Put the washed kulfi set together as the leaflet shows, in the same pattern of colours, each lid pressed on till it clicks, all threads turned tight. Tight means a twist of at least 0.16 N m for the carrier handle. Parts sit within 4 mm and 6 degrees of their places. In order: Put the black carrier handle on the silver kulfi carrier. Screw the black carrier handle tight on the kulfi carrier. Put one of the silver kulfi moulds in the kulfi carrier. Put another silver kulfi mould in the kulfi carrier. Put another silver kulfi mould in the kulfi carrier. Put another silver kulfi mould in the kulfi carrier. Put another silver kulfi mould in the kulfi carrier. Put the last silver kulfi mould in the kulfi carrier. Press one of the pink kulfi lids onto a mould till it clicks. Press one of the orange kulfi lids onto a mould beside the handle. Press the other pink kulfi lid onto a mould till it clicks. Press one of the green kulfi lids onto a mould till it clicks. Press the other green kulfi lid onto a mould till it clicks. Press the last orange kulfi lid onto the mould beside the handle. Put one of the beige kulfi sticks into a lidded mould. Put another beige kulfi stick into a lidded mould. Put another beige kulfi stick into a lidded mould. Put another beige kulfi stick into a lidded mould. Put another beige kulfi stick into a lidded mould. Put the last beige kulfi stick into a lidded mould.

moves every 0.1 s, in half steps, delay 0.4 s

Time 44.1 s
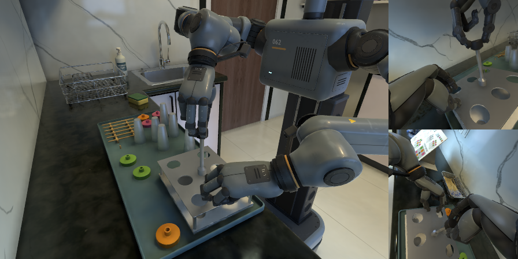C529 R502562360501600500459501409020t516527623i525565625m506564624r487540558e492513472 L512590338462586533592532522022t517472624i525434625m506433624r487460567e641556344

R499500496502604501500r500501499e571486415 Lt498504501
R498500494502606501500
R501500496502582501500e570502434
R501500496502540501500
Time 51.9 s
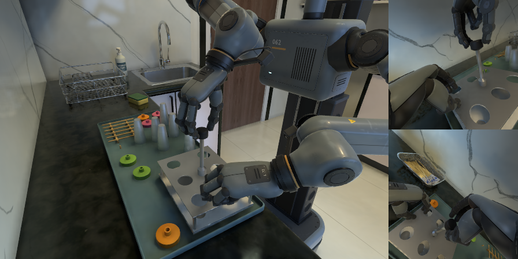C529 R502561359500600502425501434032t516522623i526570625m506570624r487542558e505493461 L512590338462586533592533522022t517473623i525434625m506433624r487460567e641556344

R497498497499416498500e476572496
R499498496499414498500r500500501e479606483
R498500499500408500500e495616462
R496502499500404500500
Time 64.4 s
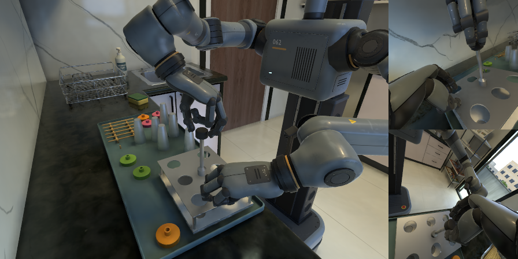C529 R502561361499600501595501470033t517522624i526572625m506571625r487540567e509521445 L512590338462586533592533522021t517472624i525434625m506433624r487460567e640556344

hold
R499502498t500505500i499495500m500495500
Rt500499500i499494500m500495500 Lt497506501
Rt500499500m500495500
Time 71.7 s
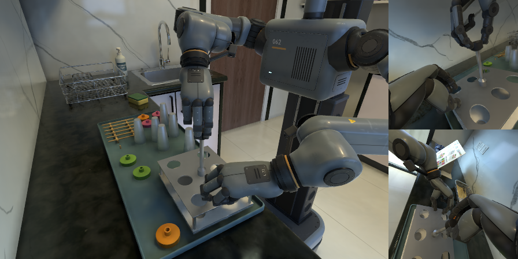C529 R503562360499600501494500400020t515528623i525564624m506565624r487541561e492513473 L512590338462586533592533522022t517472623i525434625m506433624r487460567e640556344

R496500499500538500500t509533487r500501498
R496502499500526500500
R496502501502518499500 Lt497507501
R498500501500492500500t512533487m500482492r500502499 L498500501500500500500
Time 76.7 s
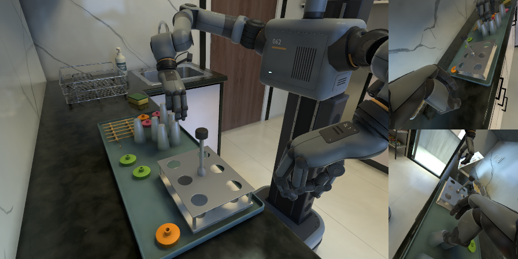C529 R483577416498600500536501407045t517516624i526577625m506577625r487540567e492510522 L545570319500600501599500490022t517473624i525434625m506433624r487460567e653528344

hold
hold
R501500502500500500500
hold
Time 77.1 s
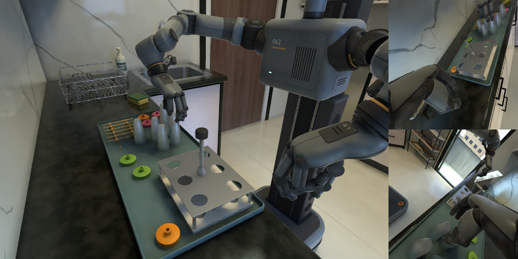C529 R481580418499600500563500423045t517516624i526577625m506577625r487540567e489515518 L545570319500600501599500490022t517473624i525434625m506433624r487460567e653528344

hold
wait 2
R501498502
hold
hold
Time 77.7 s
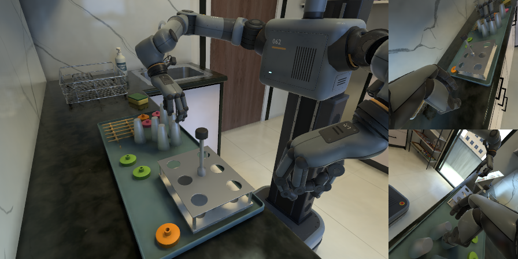C529 R481580418499600500563501423045t517516624i526577625m506577625r487540567e489516518 L545570319500600501599500490022t517473624i525434625m506433624r487460567e653528344

hold
R502522499499500498500t500505500i500495500m500495500e499502496
R502542501499498498500e495512491
R502542501t500505500m500495500e496514495
R500530500t500504500i500495500m500495500e497512497
R500516500t500504500i500495500m500495500e500504500
Rt500504500m500495500
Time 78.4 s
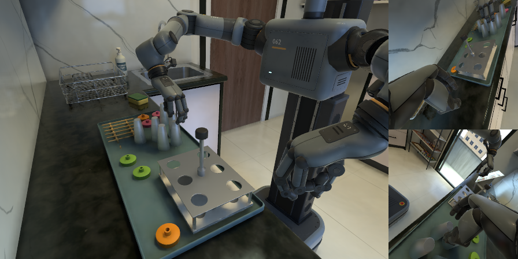C529 R481583419500600500563500423040t517518624i526575625m506575625r487540567e489516517 L545570319500600501599500490022t517473624i525434625m506433624r487460567e653528344

Rt500504500i500495500m500495500
Rt500504500i500495500m500495500
Rt500505500i500495500m500495500
Rt499500500i500495500m500499500
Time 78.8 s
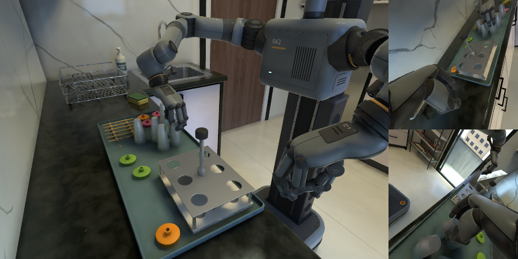C529 R481589419500600500564500423029t517523624i526569625m506569625r487540567e489518516 L545570319500600501599500490022t517473624i525434625m506433624r487460567e653528344

Rt500499500i500495500
Rt500507498i500498499m500497498r500500499
Rt501514497i500497499m500494498r500500497
Rt501512498i500499499m500495499
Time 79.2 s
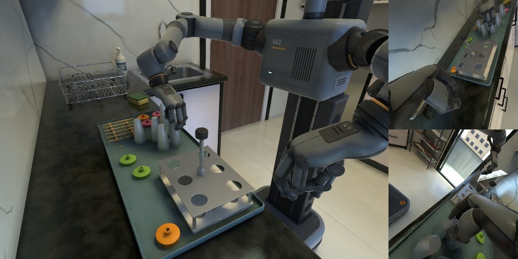C529 R481589419500600499564500423022t517526624i525564625m506565625r487540567e489518516 L545570319500600501599500490022t517473624i525434625m506433624r487460567e653528344

R500498500501502498500t501512497i500496498m500494498r500500497 L499496502502498501500t500503500i500497500m500497500
R498484501503508489500i500495498r500500497 L492478509511494501500t500509500i501491500m500492500
R496470499504516478500r500500497 L482458518519490501500t500514500i501486500m500487500
R490468501507530460500r500500497 L464450540527484500500t500513500i501487500m500487500
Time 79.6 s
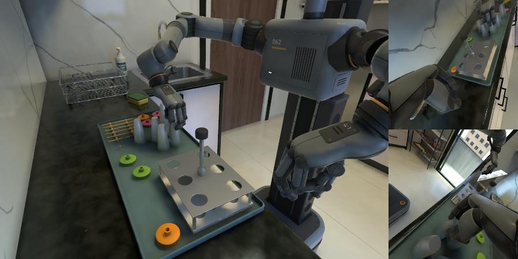C529 R481589419500600499564500423020t517527624i525563625m506564625r487540565e489518516 L545570319500600501599500490022t517473624i525434625m506433624r487460567e653528344

R485472504511542443500 L445452562536480502500
R479476508512548434500t501512497m500493497r500500497 L432462576538478503500
R477478509514548433500t501513497i500494499m500492497e500532506 L430472581540478503500m500499500e455516488
R478482510514548433500t502515496r500501498e501548516 L430478583540478503500
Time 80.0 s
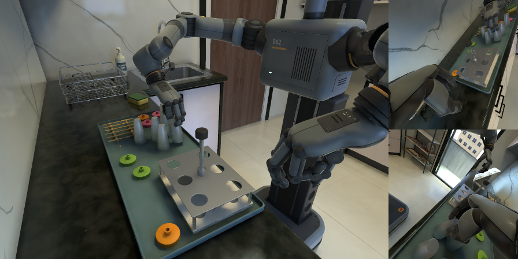C529 R481584418512599501556494418019t517528623i525563624m506565625r487540562e489518516 L542564323499599511600502496042t517482624i526423625m506424624r487460567e651529343

R477484515512548434500t501511498i500496499m500494498r500501498e507560531 L430484583540478503500
R476486517512550434500t501512497i500495498m500493497e514564540 L429490585540478503500
R478486517512548434500t501514496i500494498m500492497r500501499e519562544 L429492585540478503500
R478488517514548433500t501516496m500491497r500502499e524556547 L429496587539476505500
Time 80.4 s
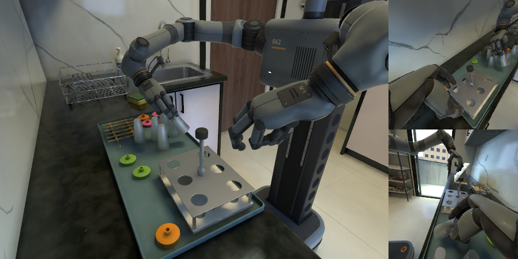C529 R478578420557582497518485403019t517528623i525562624m506564625r487540559e488523517 L528556340493592539599502512054t516488624i527418625m506418624r487460567e642533340

R480488518514548433500e530552552 L431500586539476505500
R480488518512550434500t501513496m500492497e535546557 L431502586540478503500
R482490518512550434500t501511497i500495499m500493497e540538559 L431504586540478503500
R483490520512548434500t501512497m500492497e542528559 L431508586541476505500
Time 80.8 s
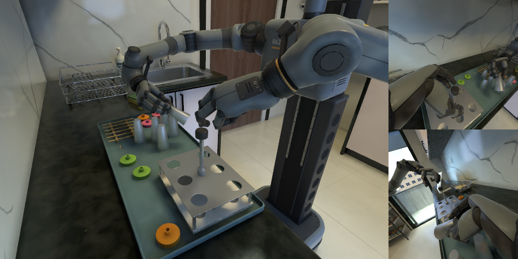C529 R474574423585547476476496403019t517528624i525562624m506564625r487541557e491536525 L512553360484576563596497529054t516489624i527418625m506418624r487460567e632538338

R484488517512548432500t501510498i500496499m500493498e544518558 L431512586541476505500
R487486514512548434500e546508558 L433516586538476503500
R488484510513548436500e542496552 L438518582537478504500
R495486504510538447500t500511497e529488537 L452520566530482504500
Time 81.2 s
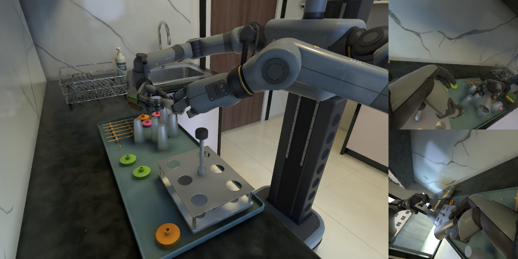C529 R470570425584507446446525419019t517528623i525562624m506564625r486543556e498546536 L496553379471554579590488542054t516489624i527418625m506418624r487460567e622546339

R503490495506526463500t500513497i500495499m500493497e517486522 L468520547520488503500
R504496493503514480500t500511497i500496499m500494497e507492510 L484516523511492501500
R503498497500506494500
hold
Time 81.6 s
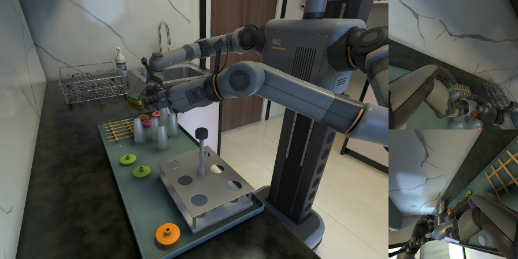C529 R466566427556479420442559444019t517527624i525562624m506564625r486543556e508547549 L482555398457530585583476550054t516489624i527418625m506418624r487460567e609559345

hold
hold
hold
L495508520t500495500i500505500m500505500
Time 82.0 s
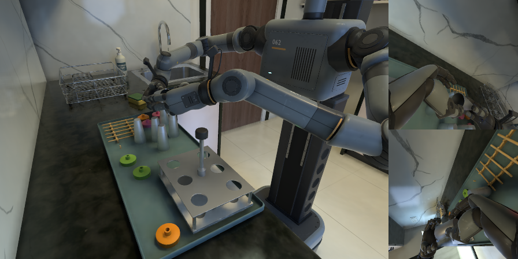C529 R466565426545474415444567450019t517528624i525562625m506564624r486543556e510545552 L478557402453524585581473552054t516489624i527418625m506418624r487460567e604567350

L492516538498500499500
L488514539t500495500i500505500m500505500
L489508526t500496500i500505500m500505500
L493504512t500496500i500505500m500505500
Lt500496500i500505500m500505500
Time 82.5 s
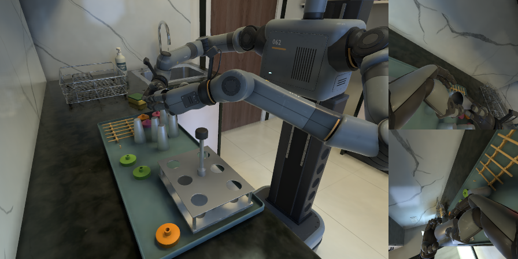C529 R466565426545474415444567450019t517528624i525562625m506564624r486543556e510545552 L478559405453524585581473552050t517487624i527420625m506420625r487460567e604568351

Lt500496500i500505500m500505500
R500500500 Lt500501500i500505500m500505500
Lt500501500i500505500m500499500
Lt500496500i500501500m500501500
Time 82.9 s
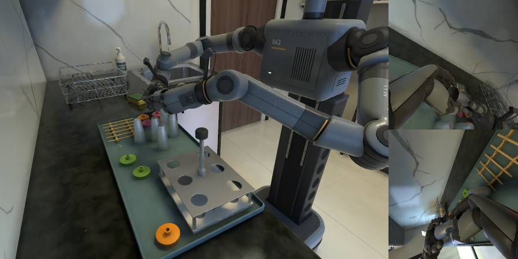C529 R466565426545474415444567450019t517528624i525562625m506564624r486543556e510545552 L476560410453525585581473553039t517482624i526426625m506426624r487460567e600571354

Lt501488498i500502499m500503499r500500498
Lt502483497i500505499m500507498r500500497
Rt501508498i500497499m500495498 Lt501488498i500505499m500506498
Rt500503500i500499500m500498500 Lt501488498i499507499m500507498r500500497
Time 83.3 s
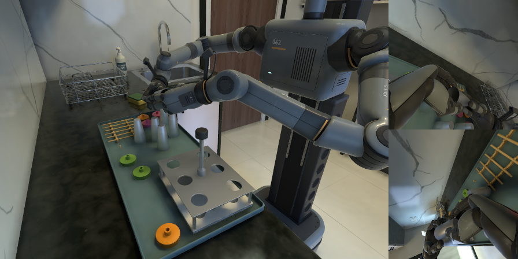C529 R466565426545474415444567450019t517528624i525562625m506564624r486543556e510545552 L476560410453525585581473553036t516483624i526431625m506429625r487460567e600571354

Rt500499500i500501500m500501500e504510501 Lr500500497
Rt500499500i500501500
R500500500t500498500i500502500m500502500 Lt501487498m500507498r500500497
Rt500498500i500503500m500503500
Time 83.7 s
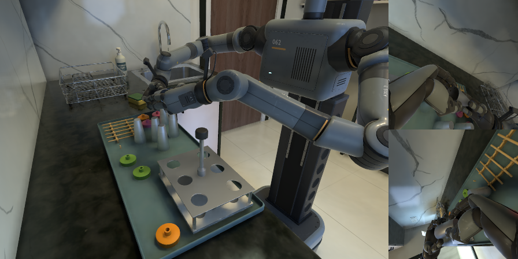C529 R466565426545474415444567450019t517527624i525562625m506564624r486543556e510545552 L476560410453525585581473553033t517479624i526430625m506428625r487460564e600571354

R497500505t500495500i501507500m500506500r500499502 L501500496498502501500m500508498r500499497
R489504520503498503500t500490500i501512500m500510500r500499505e508506506 L504494478492508502500t501486497
R482510532509498508500t500492500r500499505e513512509 L502490456485516504500i499507498r500499498
R488512516523494522500t500495500r500499505e497480503 L486492437471528508500t501485497r500499498
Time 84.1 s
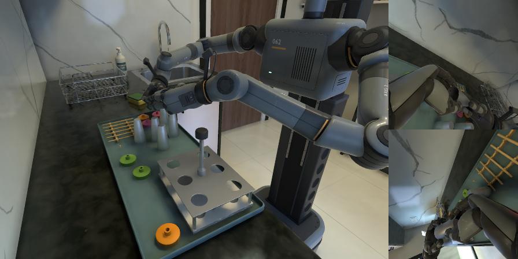C529 R466565426545474415445567450023t517525624i525564625m506566625r486543556e511546552 L476560410453525585581473553033t517479624i526430625m506429625r487460560e600571354

R499510488540490536500i500503500r500499505 L468494424458540512500t501483497i499508498m500509498e471402465
R504506472548488542500r500499505 L459492416452544514500m500509497r500499499e455424488
R506506469548488544500 L462494417452544514500
R510504470549486546500 L468496420450546514500
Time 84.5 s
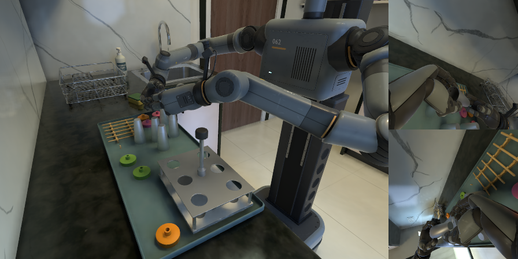C529 R464567431547481414442567453042t517517624i526575625m506576625r487542561e512548553 L476560404460532586586480547033t517480624i526431625m506429625r487459558e601565350

R513504467552486550500 L479498414446550516500
R514506463555486553500 L500504415444554516500
R515508458555486555500 L526508416442554517500
R515508458555486553500 L549512425442552517500
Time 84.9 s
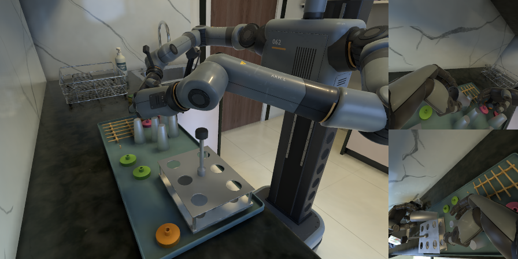C529 R465571425554527421425559469044t517516624i526577625m506577625r487541566e506533549 L468560386482558580598502521033t516479624i526431625m506429625r486457556e592549346

R517508460555486553500 L568514439444552516500
R520512461555486553500 L580518452444552516500
R520518461554486551500 L586524465444552516500e558494464
R516522468548486544500 L576530476451544512500
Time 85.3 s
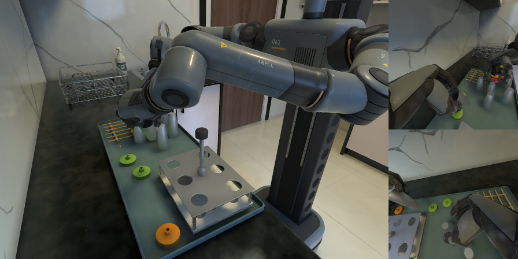C529 R467574419542574447409537480044t517516624i526577625m506577625r487541566e498532539 L471562367500585553597514478033t516480624i526431625m506429625r486457556e580541351

R511524480537490533500 L550536486467530508500
R508522491523494521500 L526532495480518504500
L509518502
R500504500 L501504504498502501500
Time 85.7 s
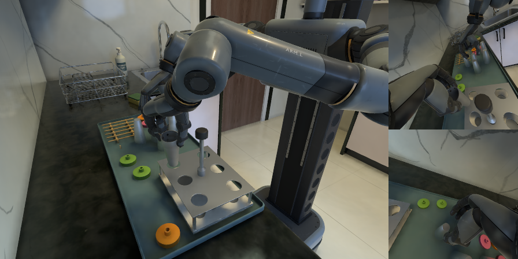C529 R469577412511598486402508480044t517516624i526577625m506577625r487541566e489535518 L488567356501599514579508439033t516480624i526431625m506429625r486457556e589538346

hold
hold
hold
hold
